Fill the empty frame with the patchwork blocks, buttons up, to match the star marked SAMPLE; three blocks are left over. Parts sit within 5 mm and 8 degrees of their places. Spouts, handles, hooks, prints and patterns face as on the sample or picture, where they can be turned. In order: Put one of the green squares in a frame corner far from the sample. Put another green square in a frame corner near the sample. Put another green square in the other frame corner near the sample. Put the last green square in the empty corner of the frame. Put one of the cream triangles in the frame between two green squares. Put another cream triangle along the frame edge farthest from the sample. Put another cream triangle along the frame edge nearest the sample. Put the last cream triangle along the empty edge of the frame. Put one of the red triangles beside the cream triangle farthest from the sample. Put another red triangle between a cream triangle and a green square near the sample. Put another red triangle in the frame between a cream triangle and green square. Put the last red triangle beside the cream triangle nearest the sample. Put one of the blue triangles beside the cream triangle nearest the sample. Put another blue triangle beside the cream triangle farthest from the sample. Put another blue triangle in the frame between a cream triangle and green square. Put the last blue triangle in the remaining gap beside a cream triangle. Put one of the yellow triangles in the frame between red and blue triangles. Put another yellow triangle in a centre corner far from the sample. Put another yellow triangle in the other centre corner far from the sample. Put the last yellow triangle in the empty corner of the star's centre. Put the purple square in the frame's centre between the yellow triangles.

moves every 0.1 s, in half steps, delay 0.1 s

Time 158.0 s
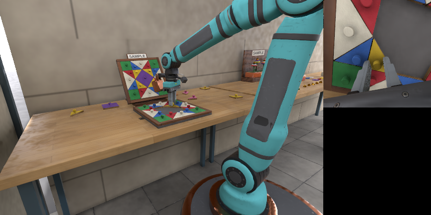C517 R507563475500600500444500417025

R529424543500524500500
R549434576500534500511
R567456602500538500500
R575476614500540500500
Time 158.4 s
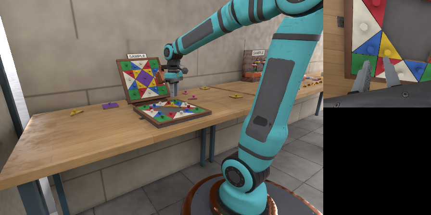C517 R512553482500600500433499425025

R581490621501540499500
R582496622501540499500
R583498625501540498500
R582498624501540498500
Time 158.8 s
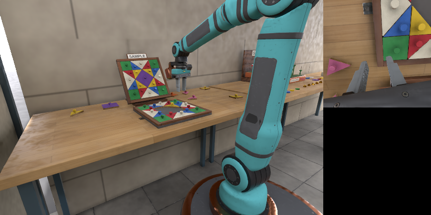C517 R524551502499600499419499442036

R582500625501540498500
R583500623501540498500
R582500624501540498500
R582500624501540498500
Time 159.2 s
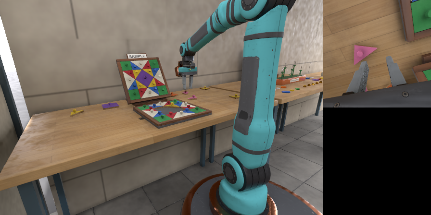C517 R537551522499600499408499462036

R581500623501540498500
R580500624503540499500
R580500622502540499500
R580498624502542498500
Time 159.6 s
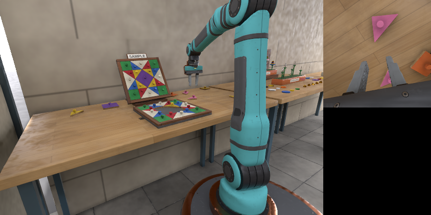C517 R550551542499600499401499483036

R580498622500542498500
R580498623500540498500
R580500622500540498500
R579500623502540500500
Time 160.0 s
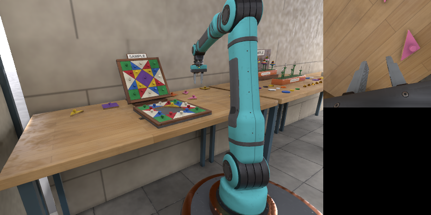C517 R563551562500600499400500507036

R580502621502540500500
R579512620502540500500
R578526616502540498500
R567542602501538498500
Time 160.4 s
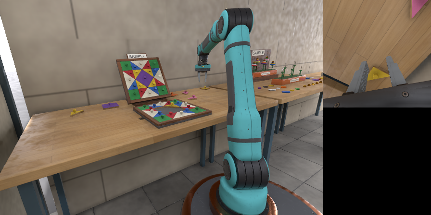C517 R576552582499600500404499529036

R549554577502532499500
R531550546500524500500
hold
hold
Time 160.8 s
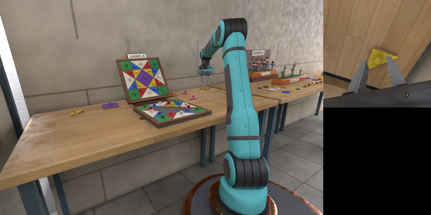C517 R584560595500600500411500545036

hold
R499498498502500499500
hold
hold
R499512498
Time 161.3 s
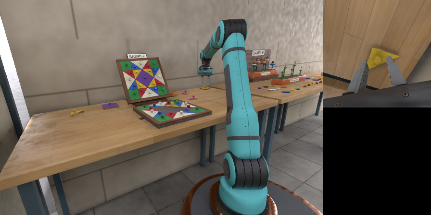C517 R585561595500600500411500547036

R498526501
R498534501
R498528501
hold
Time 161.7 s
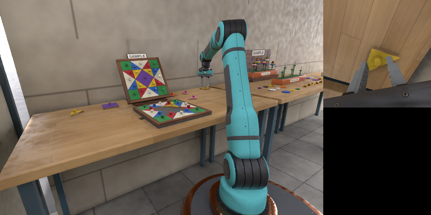C517 R584565596500600500411500546036

hold
hold
R501496497500500500476
hold
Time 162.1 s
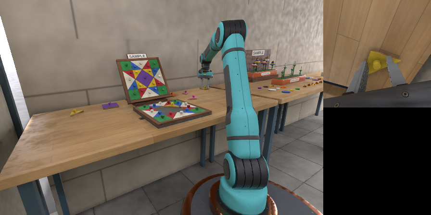C517 R584567596500600500411500546036

hold
hold
R498492496
R498470496500496500500
R496442493500492500500
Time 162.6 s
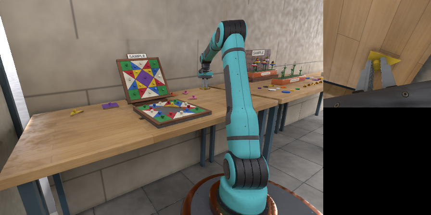C517 R584567596500600500411500546015

R487418471500482500500
R474412439500472500500
R457428405500464500500
R446450384500462500500
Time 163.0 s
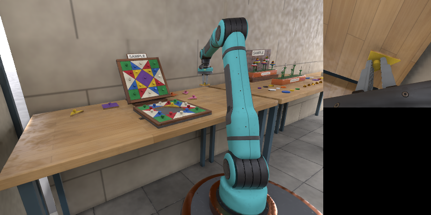C517 R583557592500600500408500539015

R440474371500462500500
R439488366500462500500
R437494363500460500500
R437498363500460500500
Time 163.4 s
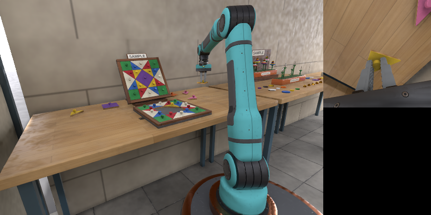C517 R574551573500600500402500519015

R438498365500460502500
R438498364500462502500
R438496363500462502500
R437496364500462500500
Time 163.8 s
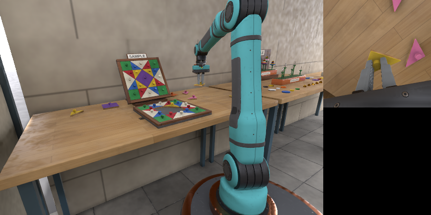C517 R564551552500600500400500496015

R436496364500460500500
R437498363498460500500
R436498362498460500500
R437498363498462501500
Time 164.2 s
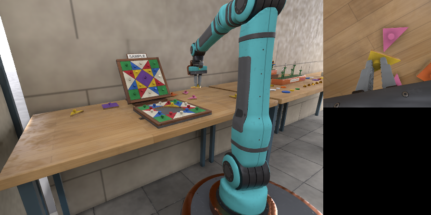C517 R553551530500600501403501474015

R437498364499462502500
R439496365499462502500
R438496365500460500500
R438496364500460500500
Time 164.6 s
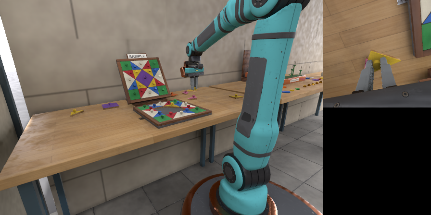C517 R543551508500600500411500454015

R436498365499460502500
R437498364499462502500
R437498364499462502500
R438500366499462502500
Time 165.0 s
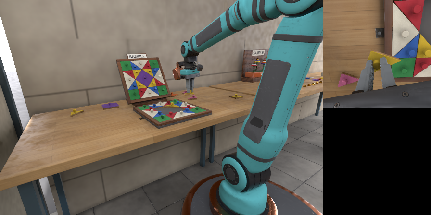C517 R533551486500600501424501435015

R438508367499460501500
R440516373499462501500
R451530392498466501500
R463536418498472501500
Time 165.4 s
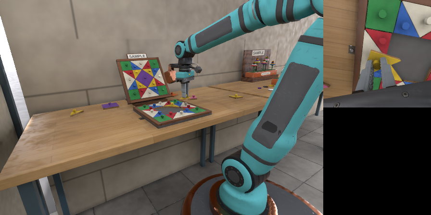C517 R523552465500600501440501420015

R479530451498482501500
hold
R495504491
hold
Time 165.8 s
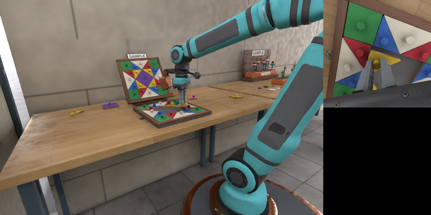C517 R518557455500600501450501413015

hold
hold
R498510501
R497520502
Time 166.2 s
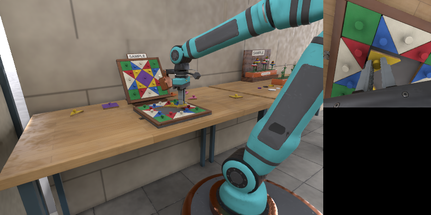C517 R518557454500600500450500413015

R497528502
R498528501
R503522498
R508518498
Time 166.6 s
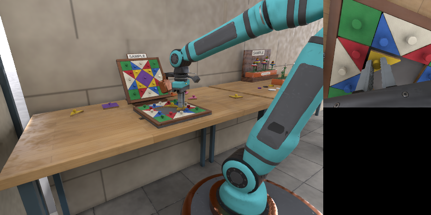C517 R517562455500600500450500413015

R508512498
R505508497
R503504498
hold
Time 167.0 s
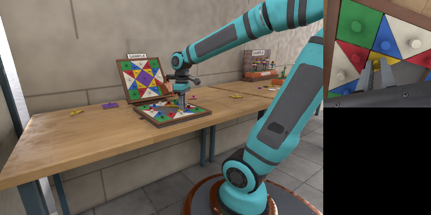C517 R518564455500600500450500413015

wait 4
R502500499
hold
hold
R502500499500500500510
hold
hold
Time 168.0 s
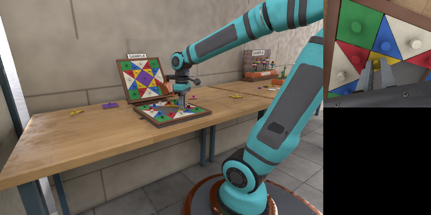C517 R518564454500600500450500413015

hold
R501484497
R501460497
R516438507500502500500
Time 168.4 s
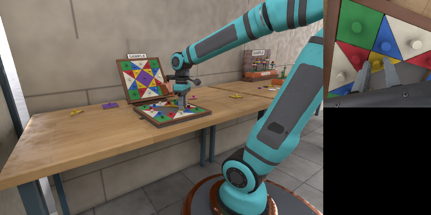C517 R518564454500600500450500413025

R542426525500506500500
R572434546500508500511
R597452559500510500500
R612472570500508500500
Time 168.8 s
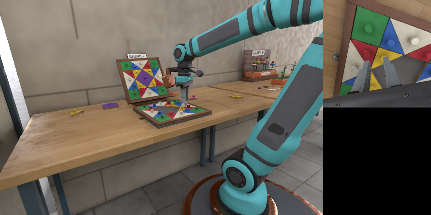C517 R523554458500600500448500414030

R619488575502508499500
R622496576502508499500
R621500576501510497500
R623500577501510497500
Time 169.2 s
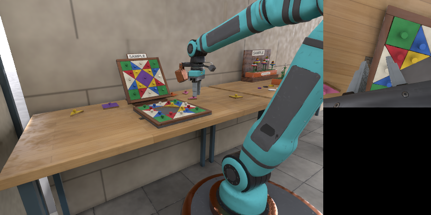C517 R541551469499600500444499417036

R624500578501510497500
R624500578500510497500
R623500576502508499500
R623500577502508499500
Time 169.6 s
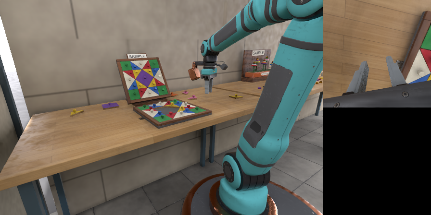C517 R561551482499600499440499420036

R623500577502508499500
R625498577500510497500
R624500577500510497500
R624502577500510497500
